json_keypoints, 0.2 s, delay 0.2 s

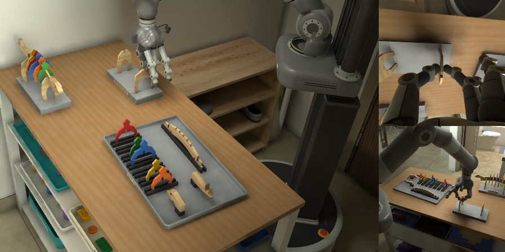R 639 49 122, -7 8 -99, -66 74 10, 5, tips 0 -16 176, 30 95 176, 0 12 178, -30 96 176. Camera 418 1649 1127, 2 -79 -62, -99 -10 9
{"arm": {"points": [646.8, 39.4, 241.1, 647.0, 39.3, 120.5, 630.5, 57.8, 123.0], "thumb": [0.0, -15.9, 175.7], "index": [30.3, 94.5, 176.4], "middle": [0.0, 12.4, 178.5], "ring": [-30.3, 95.9, 176.2]}}

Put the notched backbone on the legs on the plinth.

{"arm": {"points": [645.0, 41.4, 270.7, 649.0, 37.0, 149.5, 624.9, 64.1, 153.2], "thumb": [0.0, -20.5, 175.7], "index": [30.3, 115.7, 164.5], "middle": [0.0, 19.1, 178.5], "ring": [-30.3, 119.8, 161.3]}}
